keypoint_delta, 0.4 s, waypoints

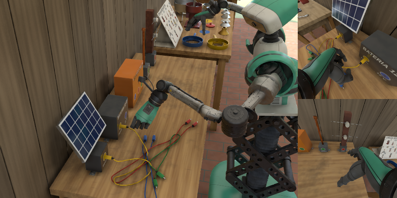R 281 723 1915, -27 90 -34, -79 0 61, 96, tips 15 -12 123, 21 106 124, 4 106 125, -13 107 122, -28 104 102. L -48 896 1215, -27 89 36, 53 -18 83, 15, tips 17 -26 106, 17 -68 108, 6 -44 74, -10 -40 66, -21 -39 59. Base. Camera 1807, 0 53 85, 100 0 0

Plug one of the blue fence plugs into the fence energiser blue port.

R500500500 L519505474573505507509503517t498517509i498484509m500499499r500500499l499500500 B500500500
